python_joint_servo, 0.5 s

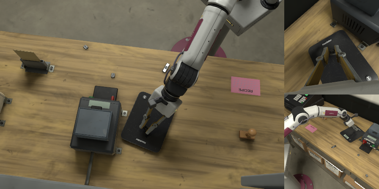R joints -23 57 56 -16 32 -155, 806 298 923, 60 10 -79, 17 -99 0, 21. Camera 966 442 1902, -22 -25 -94, -79 61 2
arm.servo_j([-0.410, 0.996, 0.974, -0.283, 0.551, -2.706])
arm.gripper.move(0.021)

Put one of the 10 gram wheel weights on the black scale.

arm.servo_j([-0.405, 1.073, 0.871, -0.274, 0.579, -2.715])
arm.gripper.move(0.042)
